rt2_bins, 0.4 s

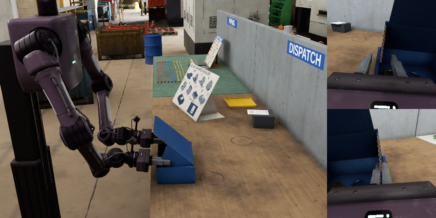R 484 -94 98, 99 -1 -11, -1 -100 -1, 2. L 480 119 100, 99 2 -10, 2 -100 2, 44. Base. Camera 516 -1310 759, -3 94 -34, 100 2 -4

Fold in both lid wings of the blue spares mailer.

0 128 128 128 128 128 128 254 86 132 141 137 139 117 22 128 128 128
